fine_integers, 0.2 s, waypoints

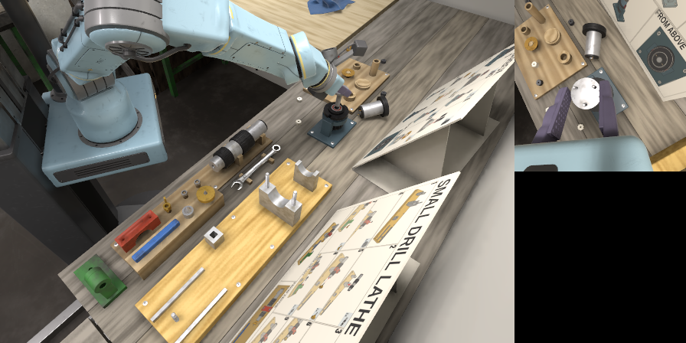R 631 -196 144, 74 10 -66, 14 -99 1, 38. Base. Camera 254 -739 636, 17 60 -78, 95 -30 -2
63122,-19607,14405,-28123,-2092,-12746,3761,0,0,0

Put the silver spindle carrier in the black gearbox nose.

63136,-19592,13699,-28135,-2019,-12716,2869,-10,-5,0
